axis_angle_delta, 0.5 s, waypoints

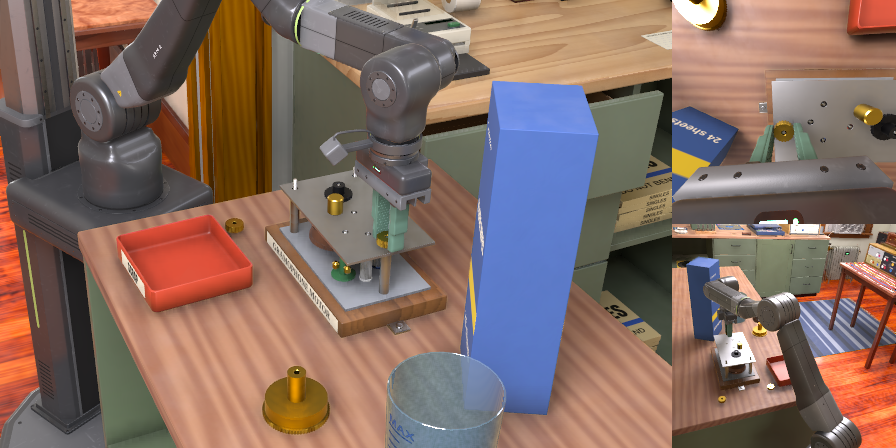R 711 -85 123, 0 0 -100, -93 36 0, 27. Base. Camera 1363 -1048 850, -52 68 -52, 78 63 3

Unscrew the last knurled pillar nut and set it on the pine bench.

position: -0.1 -0.1 0.0; rotation: 0.00 0.00 1.00 69.1; gripper: 0.0
base: 0.0 0.0 0.0
